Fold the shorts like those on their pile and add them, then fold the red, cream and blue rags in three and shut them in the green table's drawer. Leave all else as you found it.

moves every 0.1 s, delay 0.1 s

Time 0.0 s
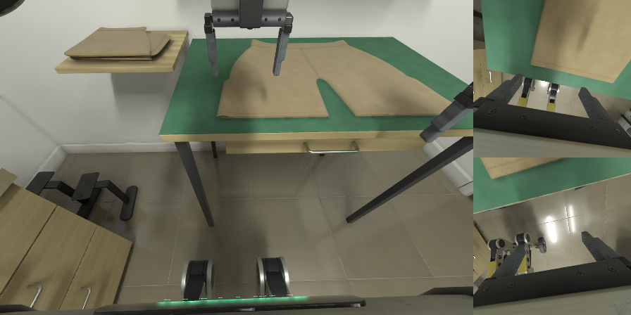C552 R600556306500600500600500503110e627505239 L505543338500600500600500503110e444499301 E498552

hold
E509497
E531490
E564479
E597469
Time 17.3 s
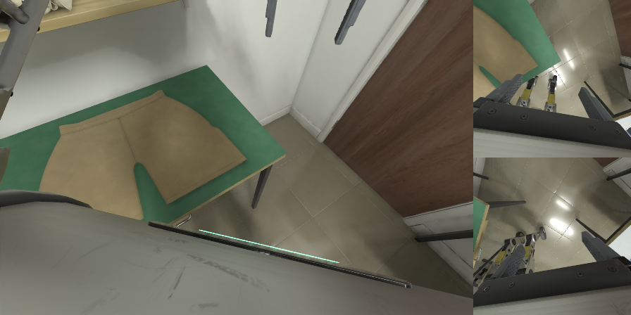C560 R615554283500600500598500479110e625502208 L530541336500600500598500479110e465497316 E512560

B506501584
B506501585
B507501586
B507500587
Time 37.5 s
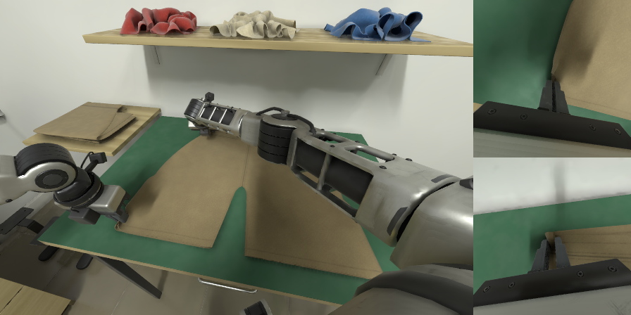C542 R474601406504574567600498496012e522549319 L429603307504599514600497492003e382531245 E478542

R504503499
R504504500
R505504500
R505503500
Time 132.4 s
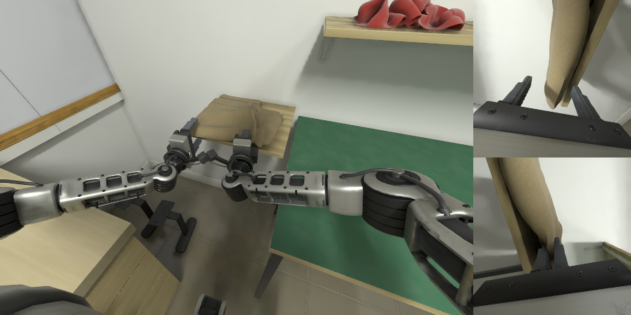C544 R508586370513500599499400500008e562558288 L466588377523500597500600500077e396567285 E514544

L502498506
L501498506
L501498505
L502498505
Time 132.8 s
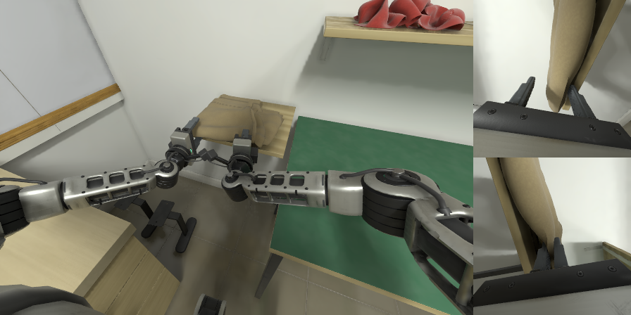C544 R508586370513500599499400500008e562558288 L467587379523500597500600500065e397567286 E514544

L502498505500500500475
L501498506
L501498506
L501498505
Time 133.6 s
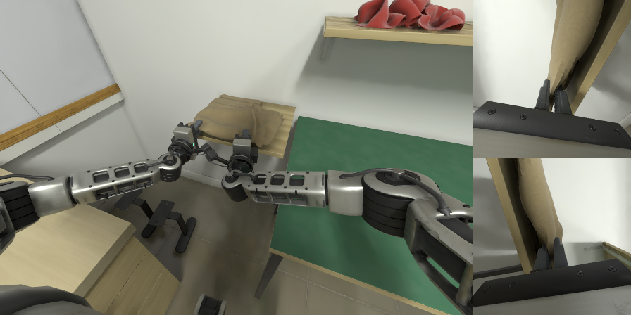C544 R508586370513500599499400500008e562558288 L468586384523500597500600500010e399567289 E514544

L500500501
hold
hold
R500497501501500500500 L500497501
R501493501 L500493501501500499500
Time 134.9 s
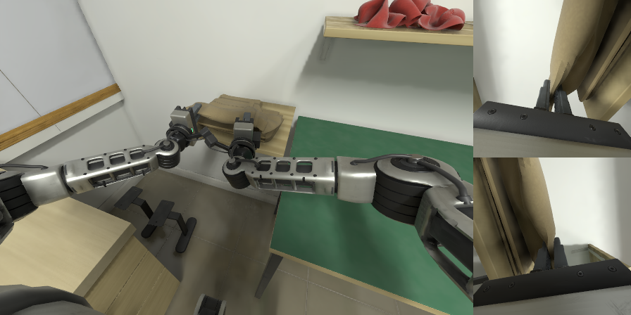C544 R509570372513491599497400491008e564552290 L469570387523491597503600508010e399564291 E514544

R502477504504500498500e504486503 L501477503504500498500
R502476504504500498500 L502477504504500499500
R501477503503500499500 L501477504504500499500
R501477503503500499500 L501477504504500499500
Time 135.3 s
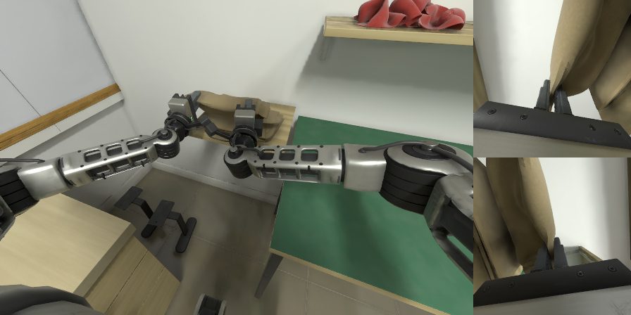C544 R510560374513486598495401486008e565547291 L470560388523486596505599513010e399562292 E514544

R501477504504500498500 L501477504504500499500
R502478504504500499500 L502477504504500499500
R502479504504500499500 L502478504503500498500
R501480503504500499500 L501480504503500498500
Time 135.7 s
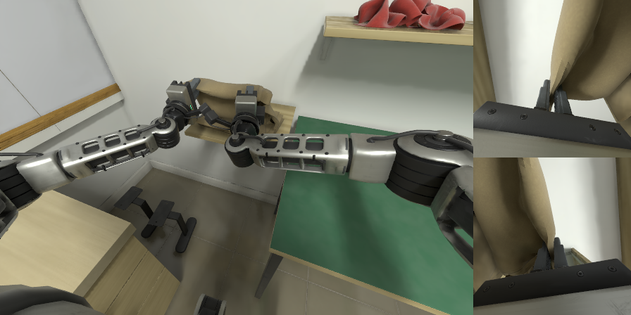C544 R510551375513481597494402482008e566543292 L470551390523481595506598518010e400560294 E514544

R501485503e501490501 L501485503
R501490502502500499500 L501490502502500500500
R501495501
R500498500 L500499500
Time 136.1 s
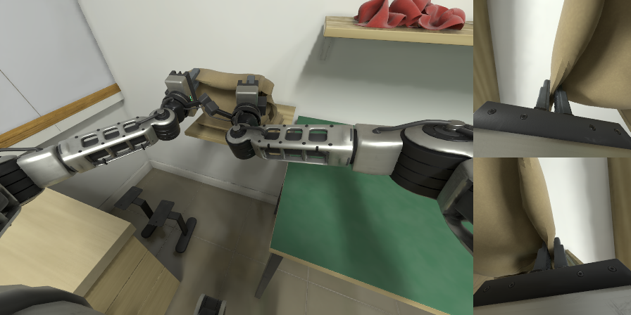C544 R511545377512478597493403478008e567540292 L471545391523478595508598521010e400559296 E514544

hold
hold
hold
hold
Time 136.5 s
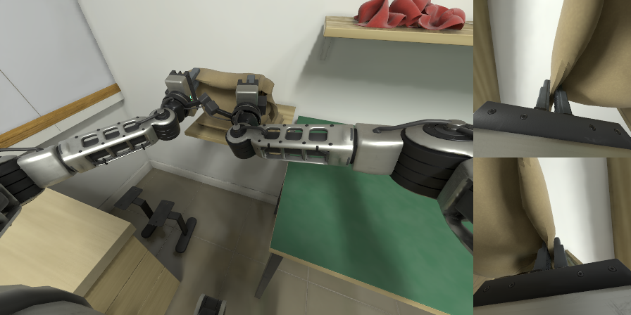C544 R511545377512477597493403478008e567540292 L471545391523478595508597521010e400559296 E514544

hold
hold
hold
hold
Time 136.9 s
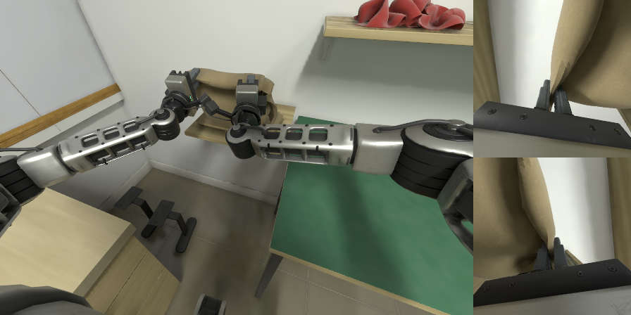C544 R511545377512477597493403478008e567540292 L471545391523478595508597521010e400559296 E514544

hold
hold
hold
hold
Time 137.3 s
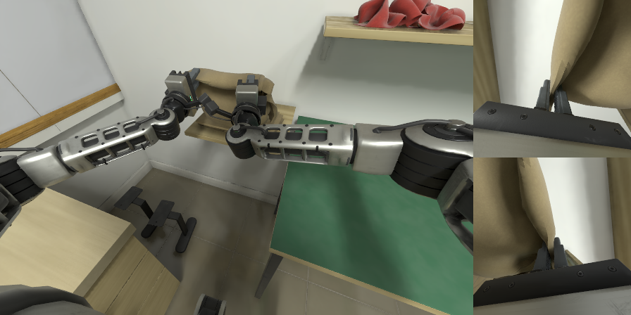C544 R511545377512477597493403478008e567540292 L471545391523478595508597521010e400559296 E514544

hold
hold
hold
hold
hold
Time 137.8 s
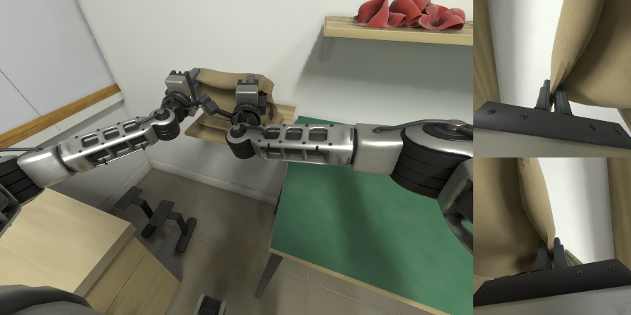C544 R511545377512477597493403478008e567540292 L471545391523478595508597521010e400559296 E514544

hold
hold
R502497501500500500500 L501496501
R504493502 L503493502e502494505
R506487504499500500500 L506488504499499500500
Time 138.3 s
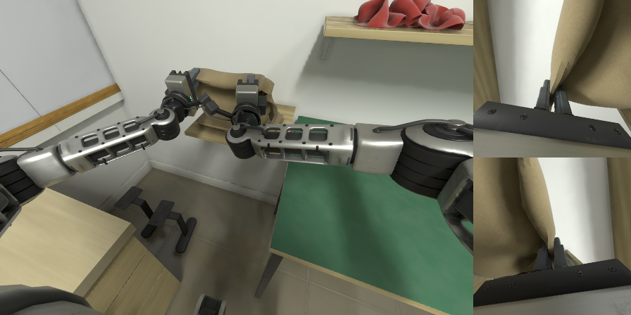C544 R511545377512478597493403478008e567539292 L471545391523478595508597521010e401559296 E514544

R508484506498500501500 L507483506
R509481507498500501500 L509480506498500501500
R509480507498500500500 L509479507498500501500
R510479506 L509480506
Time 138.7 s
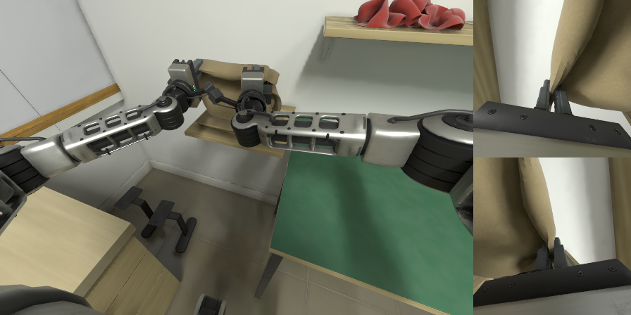C544 R514539379512480597493402481008e569536292 L474539394523480595507598519010e403556299 E514544

R509482506499500500500 L508482506499500500500
R507486505499500501500 L506486505
R505490503 L504490503
L502495501
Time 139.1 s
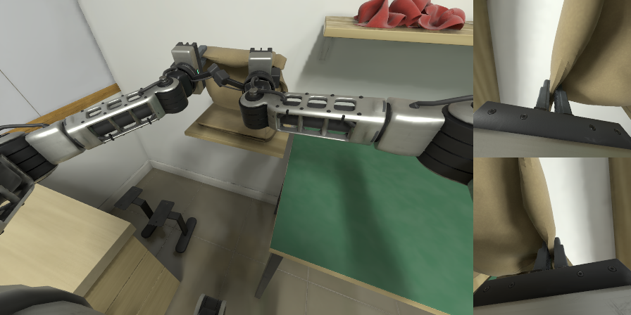C544 R517531382512483598494402483008e572532292 L477531396523482596506598517010e406552303 E514544

R500498500500500500500 L500498500500499501500
hold
L500499500500500500500
hold
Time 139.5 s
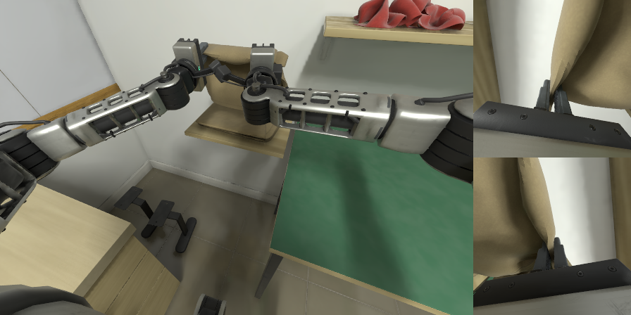C544 R518530382513483598494401484008e573531292 L478530396522483596505598517010e406552304 E514544

hold
hold
hold
B500500506
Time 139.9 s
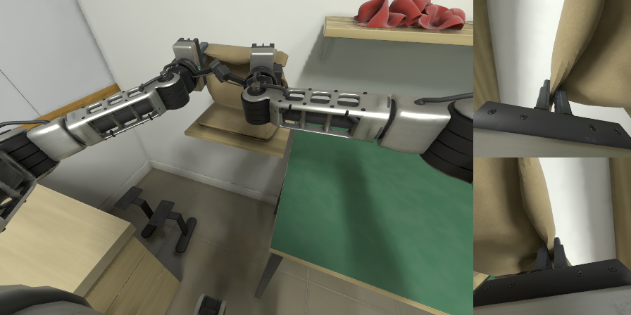C544 R518530382513483598494401484008e573531292 L478530397523483596506598517010e406552304 E514544

B500500521
L499500500 B500500537
R498499500 L497500500 B500500544
B500500537
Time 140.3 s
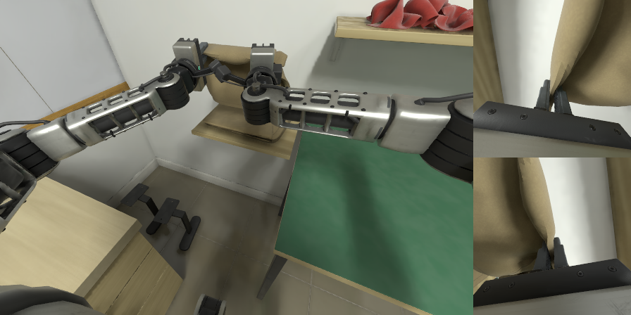C544 R518530382513483598494401484008e572531292 L478530397523483596506598517010e406552304 E514544

L500499499 B500500520
L502499499
R503500500 L503500500
hold
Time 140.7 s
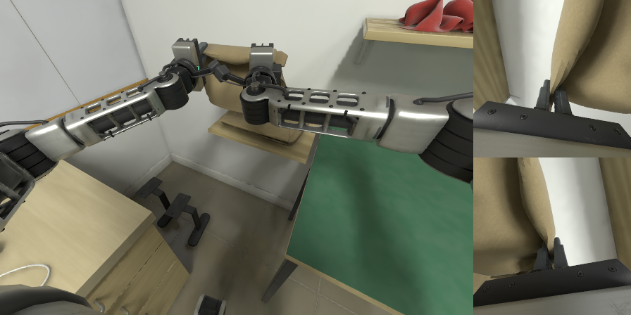C544 R518530382513483598494401484008e572531292 L477530396523483596506598517010e406552304 E514544

hold
L499499500
hold
hold
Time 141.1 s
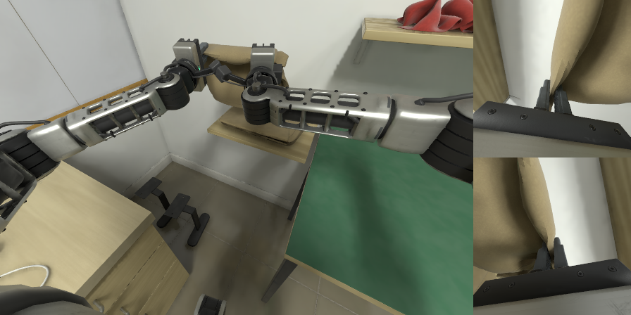C544 R518530382513483598494401484008e573531292 L478530397523483596506598516010e406552304 E514544

hold
L500500500
hold
hold
